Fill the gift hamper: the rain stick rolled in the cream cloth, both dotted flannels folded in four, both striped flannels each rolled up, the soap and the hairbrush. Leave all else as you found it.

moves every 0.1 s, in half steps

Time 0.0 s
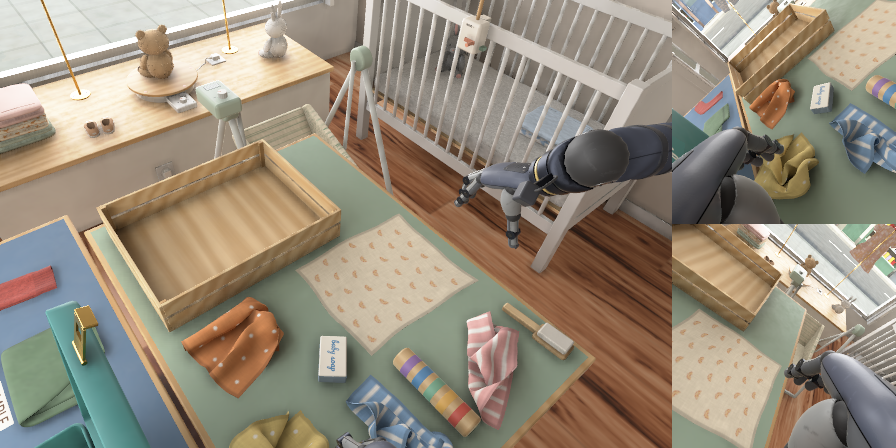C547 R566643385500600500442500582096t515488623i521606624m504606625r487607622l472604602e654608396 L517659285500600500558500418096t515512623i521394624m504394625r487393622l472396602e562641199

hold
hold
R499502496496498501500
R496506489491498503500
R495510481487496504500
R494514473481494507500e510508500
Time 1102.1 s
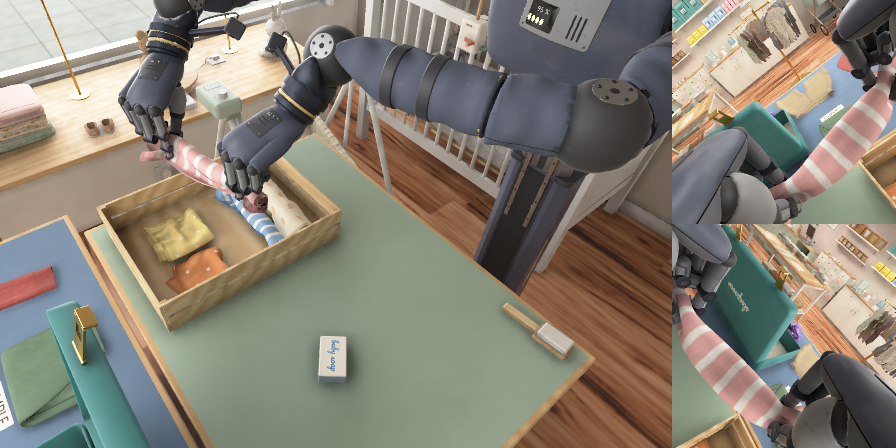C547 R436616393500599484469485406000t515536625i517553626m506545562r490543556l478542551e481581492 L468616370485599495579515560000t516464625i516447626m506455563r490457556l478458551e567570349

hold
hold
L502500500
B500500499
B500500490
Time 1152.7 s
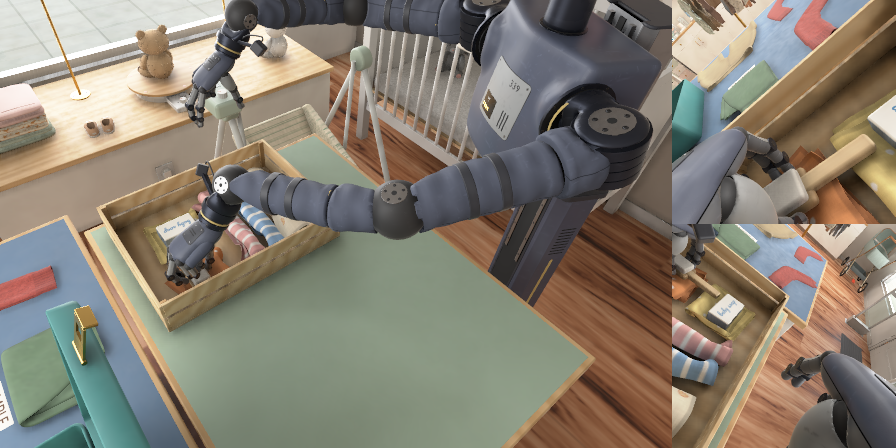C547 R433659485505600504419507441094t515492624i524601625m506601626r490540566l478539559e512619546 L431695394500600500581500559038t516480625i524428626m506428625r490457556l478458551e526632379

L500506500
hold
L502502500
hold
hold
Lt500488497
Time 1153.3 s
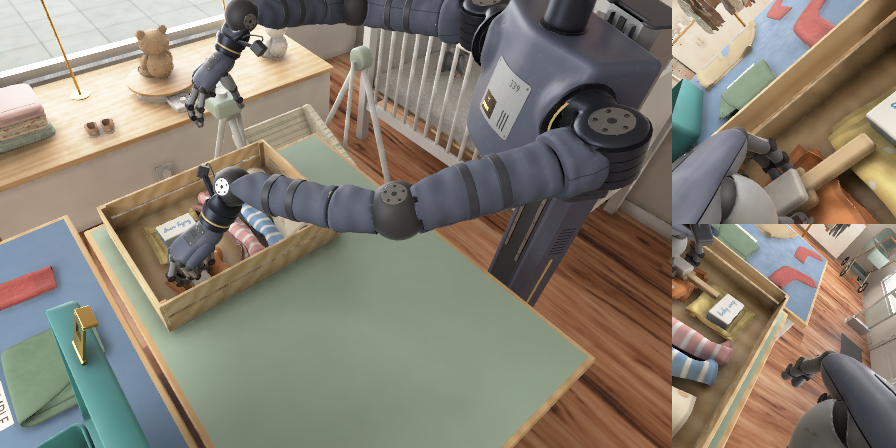C547 R433659485505600504419507441094t515492624i524601625m506601626r490540566l478539559e512619546 L431696394500600500581500559038t516480625i524428626m506428625r490457556l478458551e526632379

hold
hold
hold
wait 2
Lt500494499i499503499m500503499
Lt500500501i500501500m500501500
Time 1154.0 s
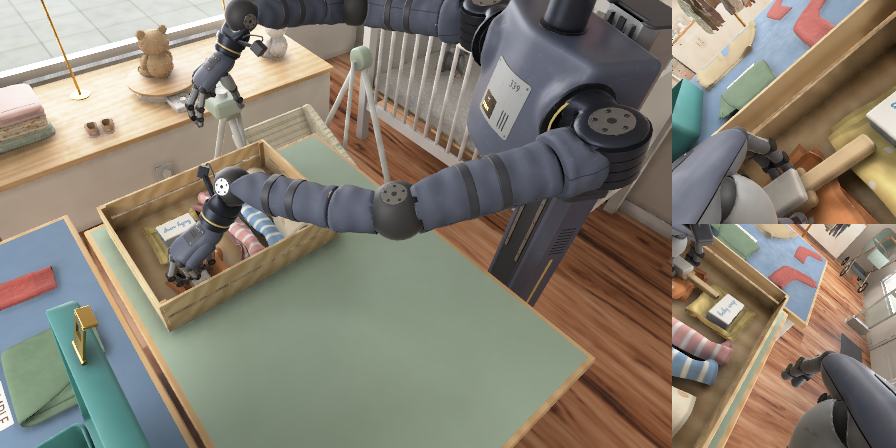C547 R433659485505600504419507441094t515492624i524601625m506601626r490540566l478539559e512619546 L431696394500600500581500559038t516480624i524428626m506428625r490457556l478458551e526632379

Lt500501500i500498500m500498500
Lt500502500i500497500m500497500
Lt500503500i500496500m500496500
Lt500507500i500492500m500493500r500501502l500501501
Lt500504500i500494500r500502504l501502505
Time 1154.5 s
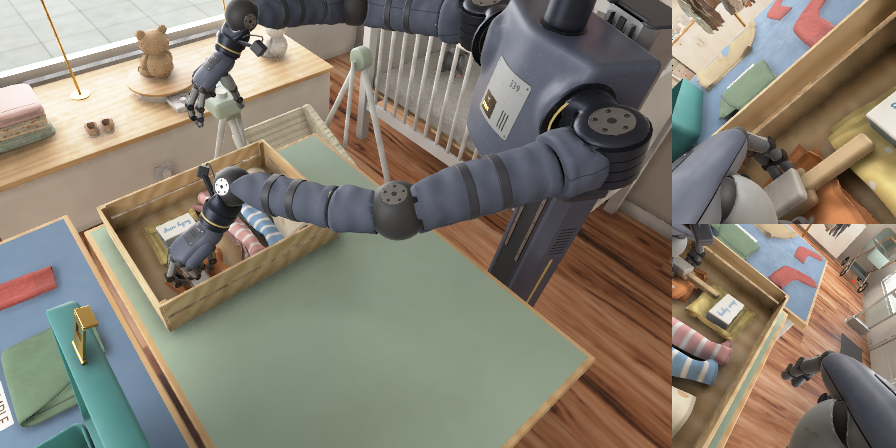C547 R433659485505600504419507441094t515492624i524601625m506601626r490540566l478539559e512619546 L431696394500600500581500559045t515484624i524424626m506424626r490457556l478458551e526632379

Lr500501503l500501503
Lr500501506l501502503
L500500500l501502503
Lr500501505
Lr500500502
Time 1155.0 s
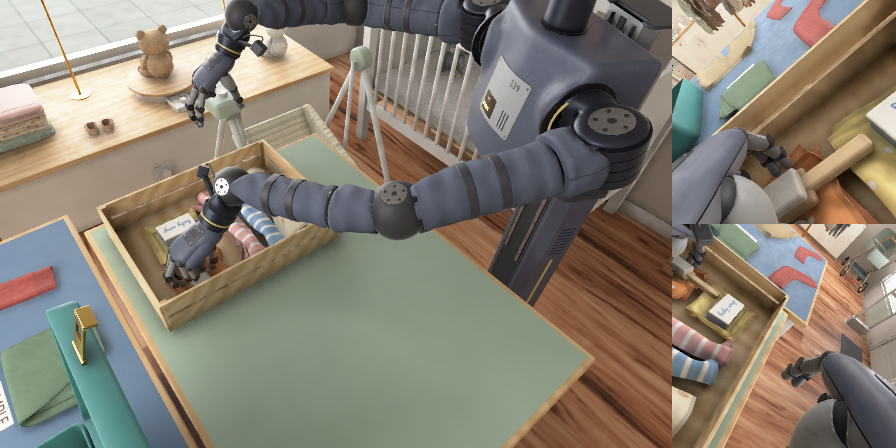C547 R433659485505600504419507441094t515492624i524601625m506601626r490540566l478539559e512619546 L431696394500600500581500559054t515487624i524419626m506419626r490460564l479462557e526632379

Lr500500502l500500501
Ll500500501
hold
Ll500499501
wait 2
L500494500
L500490500
L500484500e495486495
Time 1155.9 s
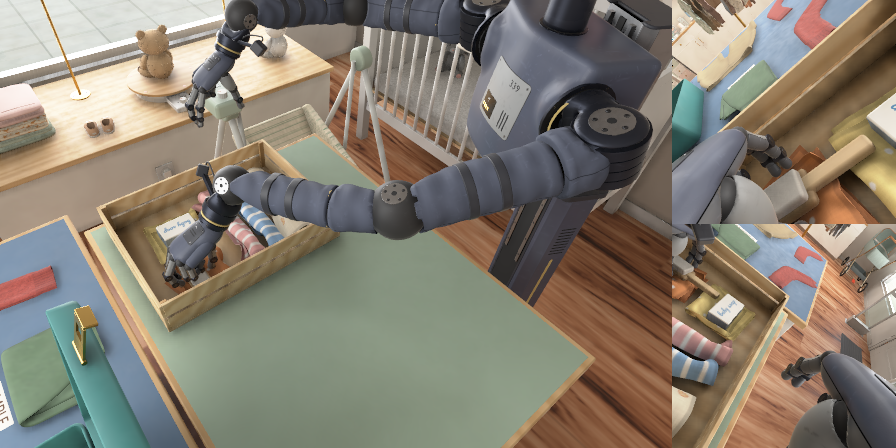C547 R433659485505600504419507441094t515492624i524601625m506601626r490540566l478539559e512619546 L431695394500600500581500559054t515487624i524419626m506419626r490460566l478461559e526632379

L500480500
L500476500
L500476498502498498500
L500476498
L500480500
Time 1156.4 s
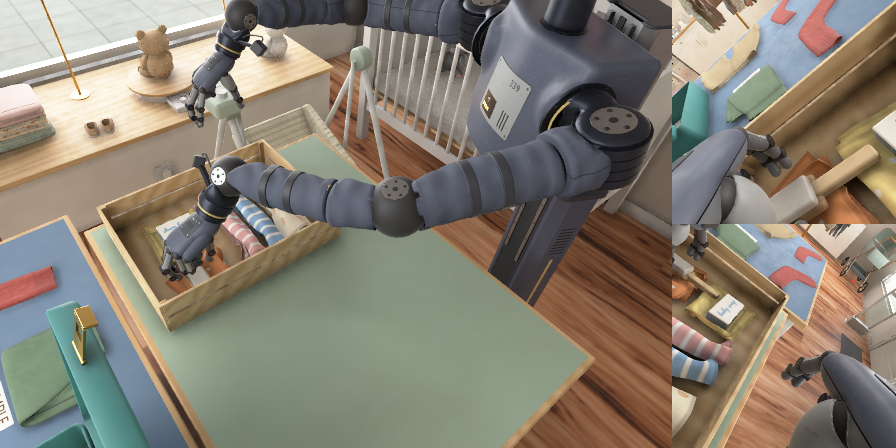C547 R433659485505600504419507441094t515492624i524601625m506601626r490540566l478539559e512619546 L431689394500600501580500559054t515487624i524419626m506419626r490460566l478461559e525628377

L500484500
L500488498
hold
hold
hold
L502492502t500508500i500492500m500492500
